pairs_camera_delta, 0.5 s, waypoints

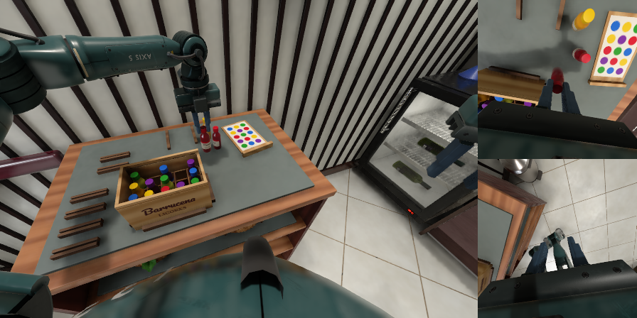R 361 27 301, 0 70 71, 86 36 -36, 40. L -107 -93 541, 0 71 71, 94 -24 24, 17. Base. Head 5 45. Camera 466, 0 -71 -71

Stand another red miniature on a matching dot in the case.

R: position x=+0 y=+0 z=+1 | L: position x=-20 y=-7 z=-106 grip=-17 | base forward=+0 left=+0 turn_left=+0.1 | head pan=-0.1 tilt=+0.0
